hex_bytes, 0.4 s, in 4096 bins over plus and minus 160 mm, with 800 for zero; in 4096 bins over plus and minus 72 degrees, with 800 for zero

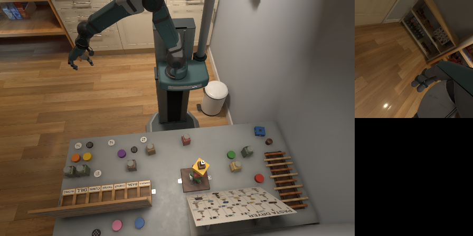R -509 795 810, 7 99 15, -97 10 -24, 74, tips 15 2 124, 21 91 125, 4 91 125. Base. Camera 1115, 3 86 51, 100 -3 0

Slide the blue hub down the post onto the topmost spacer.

B354898AA86C80074C3A5800800800800800800800800800800800800
